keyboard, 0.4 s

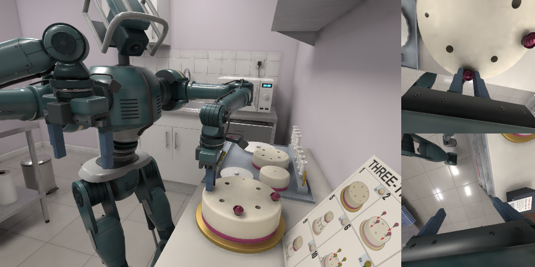R -229 185 405, 0 100 0, 95 0 -33, 110. L 42 339 577, 1 100 0, -27 0 -96, 24. Base. Camera 438, 1 30 95, 100 -4 0

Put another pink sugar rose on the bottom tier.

L> z17
